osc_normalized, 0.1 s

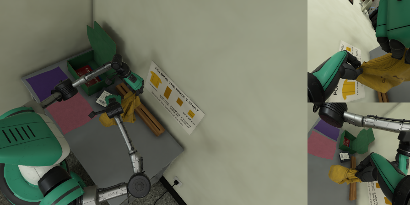R 441 52 414, 21 -1 -98, 41 91 8, 0, tips 14 40 125, 22 50 126, 3 50 126, -13 47 122, -27 49 109. L 596 57 435, 24 1 -97, -29 96 -6, 0, tips 18 -43 123, 20 -59 127, 4 -54 125, -13 -49 122, -27 -51 109. Base. Camera -3 -457 1534, 48 30 -82, 74 -64 19

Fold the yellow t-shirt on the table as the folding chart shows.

[0.000, 0.000, 0.000, 0.000, 0.000, 0.000, 1.00, 0.000, 0.000, 0.000, 0.000, 0.000, 0.000, 0.000, 0.000, 0.000, 0.000, 0.000, 0.000, 0.000, 0.000, 0.000, 0.000, 0.000, 0.000, 0.000, 0.000, 0.000, 1.00, 0.000, 0.000, 0.000, 0.000, 0.000, 0.000, 0.000, 0.000, 0.000, 0.000, 0.000, 0.000, 0.000, 0.000, 0.000, 0.003, -0.016, 0.000]
